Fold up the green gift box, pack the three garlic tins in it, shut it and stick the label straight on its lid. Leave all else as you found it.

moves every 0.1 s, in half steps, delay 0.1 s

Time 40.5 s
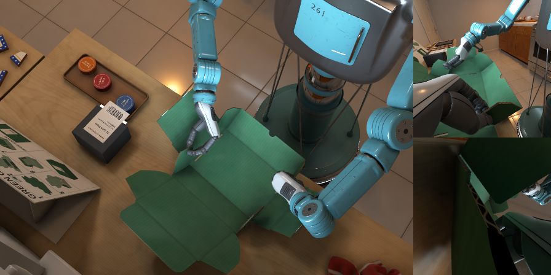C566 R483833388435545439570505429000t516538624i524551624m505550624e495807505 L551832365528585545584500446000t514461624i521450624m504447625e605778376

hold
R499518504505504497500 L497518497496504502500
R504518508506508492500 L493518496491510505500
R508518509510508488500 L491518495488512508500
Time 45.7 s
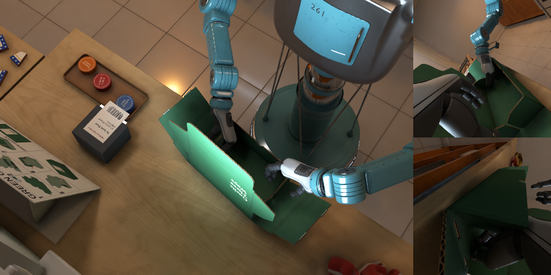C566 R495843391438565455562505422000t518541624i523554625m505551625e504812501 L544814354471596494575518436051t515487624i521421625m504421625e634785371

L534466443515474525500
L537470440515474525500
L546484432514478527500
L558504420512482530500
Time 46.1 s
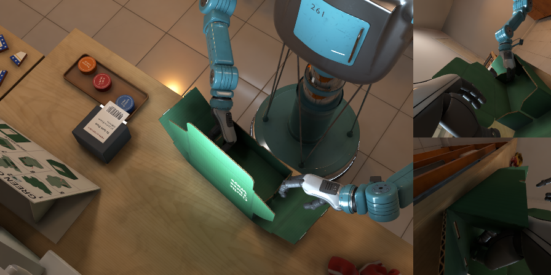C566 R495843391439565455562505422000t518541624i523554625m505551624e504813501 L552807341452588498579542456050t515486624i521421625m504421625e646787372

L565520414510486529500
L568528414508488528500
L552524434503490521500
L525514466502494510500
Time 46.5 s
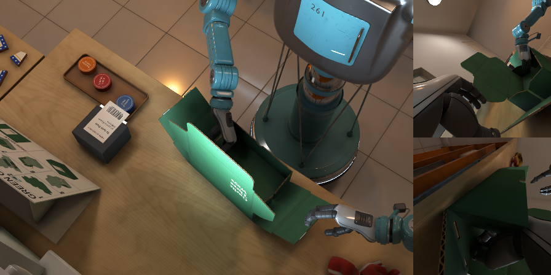C566 R495843391439565455562505422000t518541624i523554625m505551624e504813501 L565811324436577498573560466050t515486624i521421625m504421625e648790374

Rt500526488
hold
hold
L500502500
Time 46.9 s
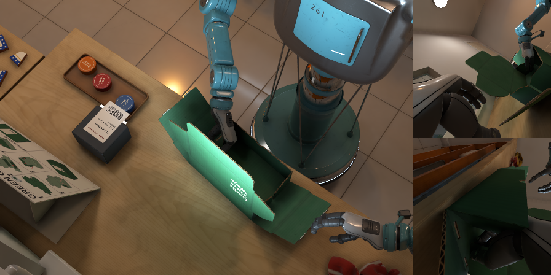C566 R495843391439565455562505422000t518541624i522554625m505551624e504813501 L566811323435576497572560466050t515486624i521421625m504421625e647789374

hold
L511520496495500503500
R500514500499502504500 L531550494487500513500
L534576497486500514500
L518588500
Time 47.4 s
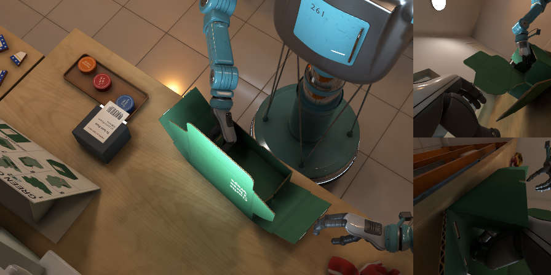C566 R495843391438564455562505422000t518541624i522554625m505551625e504813501 L570818322431572493569562463050t515486624i521421625m504421625e648793377

L494580508
L479564519
Rt499526488i497479490 L469532529501502498500
L462494534500504497500e508510509
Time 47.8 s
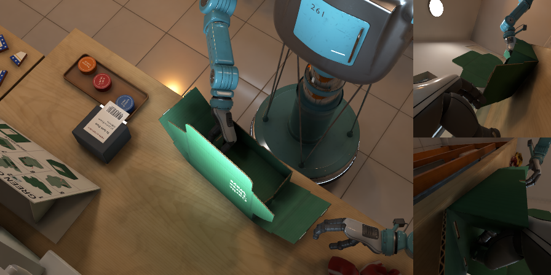C566 R495843391438564455562505422000t518541624i522554625m505551625e505813501 L568832325430571492568563462050t515486624i521421625m504421625e644797379

L454464537499508494500
R500514500t500525488i499481490 L453448539501512493500
L449446541501516493500
L446450541501516493500
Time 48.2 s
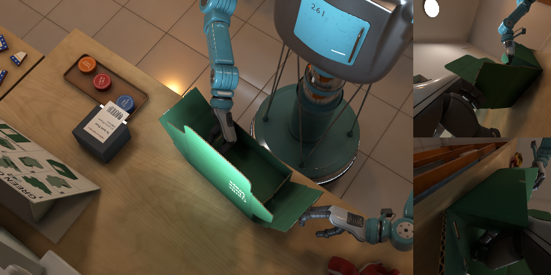C566 R495843391438564455562505422000t517541624i520554625m505552625e505813501 L559825333433574496568560457050t515486624i521421625m504421625e645797379

L440460544499518492500
L438470547499518492500
L434480549500518490500
L433494551499518489500
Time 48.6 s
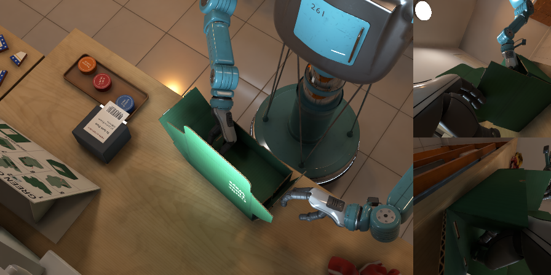C566 R495843391438564455562505422000t517541624i520554625m505552625e505813501 L546817344437578504565555448050t515486624i521421625m504421625e637794377

L436506546497518485500
L443514541494516479500e449478489
Rt499525488 L452516533489514476500
L461518525486510473500i501496501
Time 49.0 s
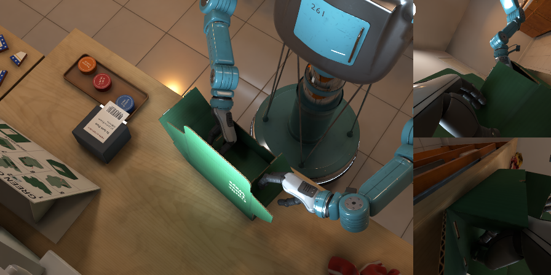C566 R495843391438564455562505422000t517541624i520554625m505552625e505813501 L534818353449585509565545439049t515486624i521424625m504421625e626790375

L473516514483508470500i501495501
L486514499480506468500
R500516500503502500500 L493512489479504469500
R500518500508502496500 L494516485479504472500i500498500
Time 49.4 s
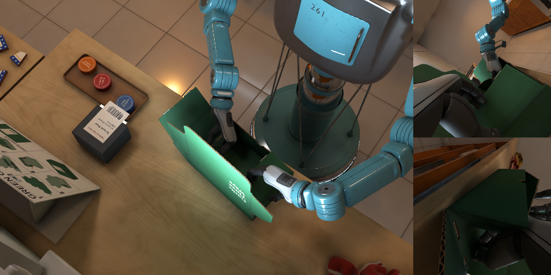C566 R495843391438564455562505422000t516541624i520554625m505552625e504813501 L530822355469595499568522430051t515486624i522419626m504421625e618784373

R500520497508502496500 L496530489485504480500
R500516497 L495548496495502493500i500501500
R498514499503502500500 L495562503i500502500
L495562503498498499500i500502500
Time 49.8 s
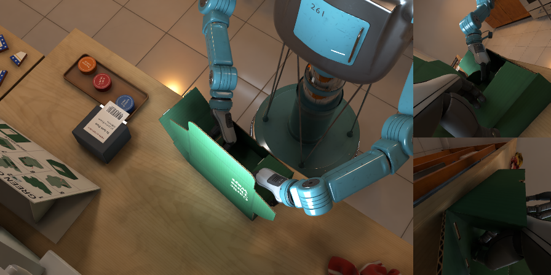C566 R495843391440567457562506422000t516541624i520554625m505551624e504812500 L530827353479597492568509428052t515486624i521418625m504421625e614782374

L495546503497498495500i500502500
L497526500
Rt498524488i499480490m500493497 L498508499498500499500i500502500
Li499502500
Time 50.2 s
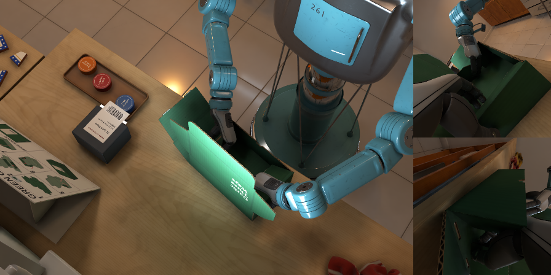C566 R495843391440567457562506422000t516541624i520554625m505552624e504812500 L529836354481598491569507428051t515486624i521419625m504421625e612785376

L500502497i499502500
Rt499519492i499485493m501495497 Lt500497500i500501500m500502500
R498508499t499507498i499495498m500498499 L504506493498500496500t500495500m500505500
R500502500500500500500t500499500i500501500m500501500 L508508491498498490500i501500500
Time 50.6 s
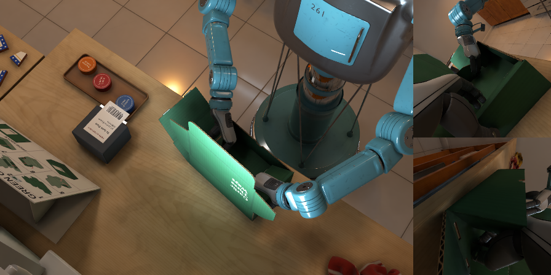C566 R495843391440568457562506422000t516541624i520554625m505552625e504812500 L529837354481598490569506428048t515484624i521420625m504422625e612785376

R500500500t500499500i500501500m500501500 L509510489496496489500t500496500m500499500
R498500499t500499500i500502500m500502500 L510510490496496489500t499500500i500501500m501500500
R500494497t500499500i500502500m500502500 L509510492493498489500t500495499i499505499m501502499
R500482497503502500500t500495500i500505500m500507500 L504508495492498491500
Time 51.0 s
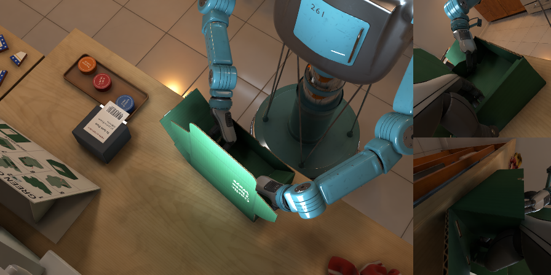C566 R496843391440568457563505422002t516538624i520557625m504555625e503812500 L532838352489599487571498429044t515481624i521421625m504422625e611783375

R500462497510502488500t499487500i500511500m500512500 L501506498492498491500t500495499i500504500m500504500
R501448498519502477500t499482500i500515500m500516500 L503506497492498491500i500503500
R501442498524502473500t499488500i500511500 L503506497492498491500t500497500i500503500m500503500
R500442500524502473500 L503506497489498491500t500497500i500503500
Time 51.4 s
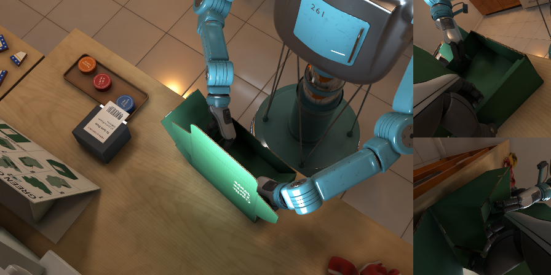C566 R496835391447577464562506422030t515524624i521569625m504568625e500809497 L532839351495598482571491431037t515477623i521424625m504426625e610783375

R501442498526502472500 L501506498488498490500t500497500i500503500m500503500
R503444500524502471500 L500506500489496488500t500497500i500503500
R513448500521504471500 Lm500502500
R527456504521506471500 Lt501496500i500503500m500503500
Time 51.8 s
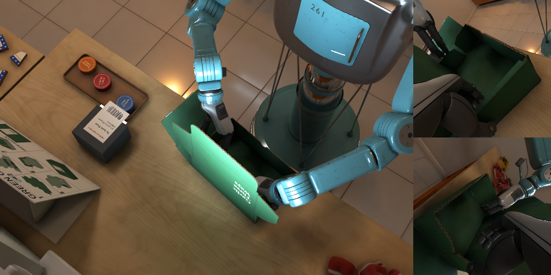C566 R498822392467592481562507422036t515521624i521572625m504572625e494800484 L533840351503596474572480433032t515474624i521428625m504428625e609782376

R545466508521508471500 Lt501494499i500503500m500503500
R558476511520510470500 Lt501493499i500504500m500504500
R566480510517512470500 Lt501492498i500505499m500504499
R571482504517512470500 Lt501491498i500506499m500504499
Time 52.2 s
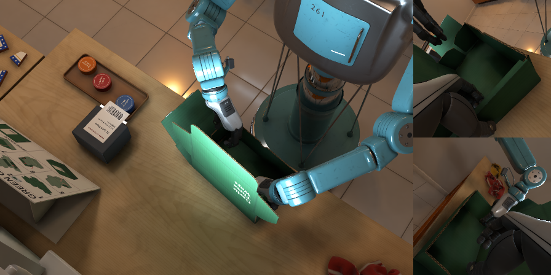C566 R510816395487599496558505419036t515521624i521572625m504572625e497799478 L533840351503596474572480433027t515472624i521430625m504431625e609782376

R576490482513510477500e522492464 Lt501490498i500506499m500504499
R584500458510506485500e511474455 L498502499t501490498i500506499m500505499
R582506438e514468445 Lt501488497i500507499m500505499
R576512430e534476440 Lt501487497i500508499m500506499
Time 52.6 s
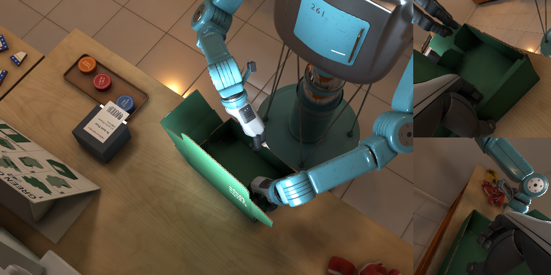C566 R527816388499600505554504416036t515521624i521572625m504572625e500795468 L533840351503597474572480433025t515471624i521432625m504432625e609782376

R571516426e549482440 Lt501486496i500508498
R567518431498500499500 Lt501484496i499509498m500507498
R554526446 L500502500t501483495i499510497m500508498
R536530462e527492476 Lt501482495
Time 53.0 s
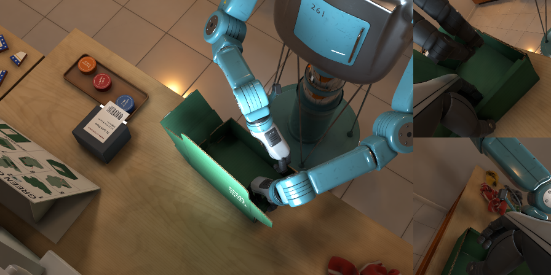C566 R541819374500600505554504416036t515521624i521572625m504572625e511791457 L533840350503597474572480433022t515470624i521433625m504433625e609782376

R516522480e509494489 Lt501481494i500511497m500508497
hold
Lt502480493i500511497m500508497
R500500500
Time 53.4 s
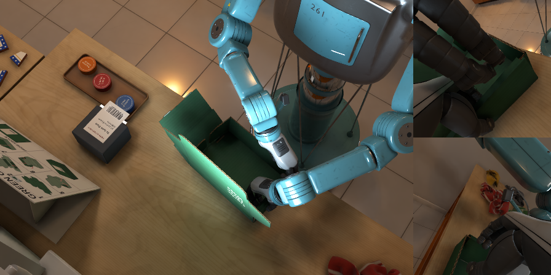C566 R544822371499600504554504416036t515521624i521572625m504572625e512790455 L533840351503597474572480433017t515467623i521435624m504435625e609782376

Lt502480493i500512496m500508497
Lt502481493i499513496m501509497
Lt501484495i499512497
Lt501489497i499509498m500507498
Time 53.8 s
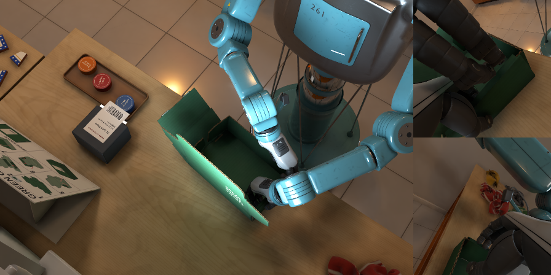C566 R544822371499600504554504416036t515521624i521572625m504572625e512790455 L533840351503597474572480433009t515462622i521438624m505438624e609782376

hold
R500506500 Lt501494498i500505499m500504499
R499514502500498500500e496500502 Lt500496499i500503499m500503499
R497514500e493498502 Lt500499499i500501499m500502499
Lt499500500i500500499
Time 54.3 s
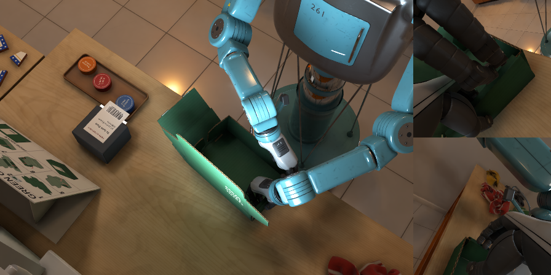C566 R544824372499600504555504416036t515521624i521572625m504572625e512790456 L533840351503597474572480433010t515463623i520438625m504438625e609782376

R500502500 Lt500499500i500501500m500503499
Ri501500500 Lt500499500
Lt500499500i500501500m500502500
R500504500 Lt500500501i501500500
R499508502
R497514503 Lt500499500
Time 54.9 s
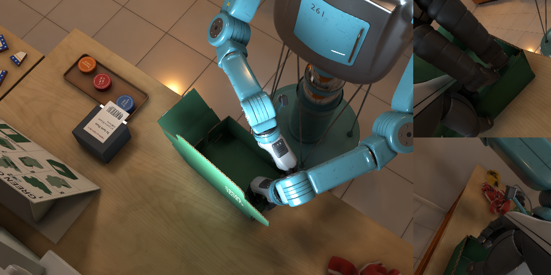C566 R543824371500600504555503417036t515521624i521572625m504572625e511790456 L533840351503597474572480433012t515465624i521437625m504438625e609782376

R496520505 Lt500498499i500501500
R493526505i500500501
R492532506 Lm500502499
R490538510 Lt500499500
